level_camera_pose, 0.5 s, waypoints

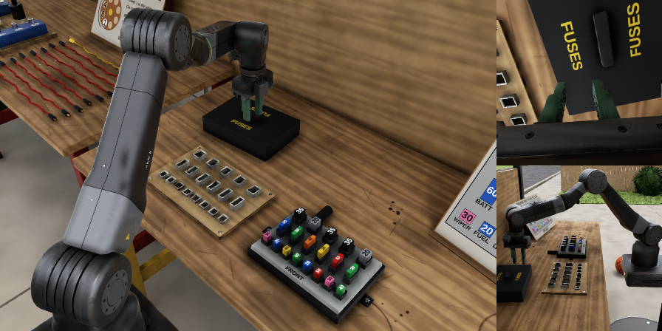R 8 683 1044, 0 100 0, 75 0 66, 34. Base. Camera 795, 0 64 77, 100 1 0
R502671511500600500575500566034 B500500500

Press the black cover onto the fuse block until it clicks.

R501673527500600501563500578034
